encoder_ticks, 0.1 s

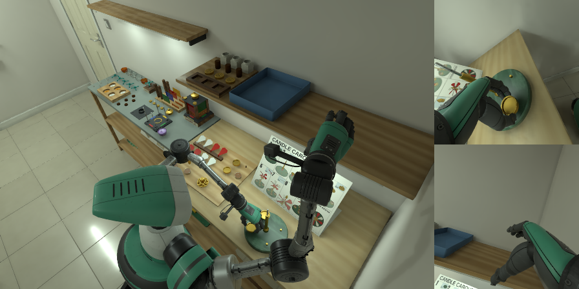R joints 127 39 -19 73 62 -96 25, 464 -303 676, 63 44 -64, 73 -4 68, 96, tips 15 -12 123, 21 106 124, 4 106 125, -13 107 122, -28 104 102. L joints 102 19 -95 112 73 -53 28, 389 -137 50, 1 2 -100, -34 94 2, 39, tips 15 -19 124, 24 -73 125, 6 -73 125, -10 -43 56, -22 -42 51. Torso joints 193. Base. Camera -23 -514 1133, 43 58 -70, 75 -66 -9
3497,2495,1830,2884,2759,954,2329,96,15,-12,123,21,106,124,4,106,125,-13,107,122,-28,104,102,3214,2268,971,3319,2877,1444,2368,39,15,-19,124,24,-73,125,6,-73,125,-10,-43,56,-22,-42,51,193,0,0,2048

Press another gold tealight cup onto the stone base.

3498,2494,1830,2883,2759,955,2328,96,15,-12,123,21,106,124,4,106,125,-13,107,122,-28,104,102,3214,2267,970,3318,2878,1443,2367,25,15,-21,124,24,-73,125,6,-73,125,-10,-43,56,-21,-42,51,193,0,0,2048
